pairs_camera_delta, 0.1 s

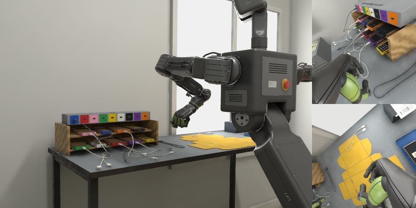R 504 -43 1844, -73 44 -53, -5 74 67, 8, tips 17 31 107, 18 64 108, 7 43 74, -10 40 66, -22 39 59. L 121 130 1573, -13 96 25, 88 0 48, 8, tips 18 -30 106, 18 -64 107, 6 -43 74, -10 -40 66, -22 -39 59. Base. Camera 303, 1 -100 -5

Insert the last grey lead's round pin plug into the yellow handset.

R: position x=+0 y=+0 z=+0 grip=+1 thumb thumb_x=+0 thumb_y=-1 thumb_z=+0 index index_x=+0 index_y=+0 index_z=+0 middle middle_x=+0 middle_y=+0 middle_z=+0 ring ring_x=+0 ring_y=+0 ring_z=+0 little little_x=+0 little_y=+0 little_z=+0 | L: position x=+2 y=+36 z=+3 rotation rx=+0.1 ry=+0.0 rz=+0.0 grip=+1 thumb thumb_x=+0 thumb_y=+0 thumb_z=+0 index index_x=+0 index_y=+0 index_z=+0 middle middle_x=+0 middle_y=+0 middle_z=-1 ring ring_x=+0 ring_y=+0 ring_z=+0 little little_x=+0 little_y=+0 little_z=+0 | base forward=+0 left=+0 turn_left=+0.0
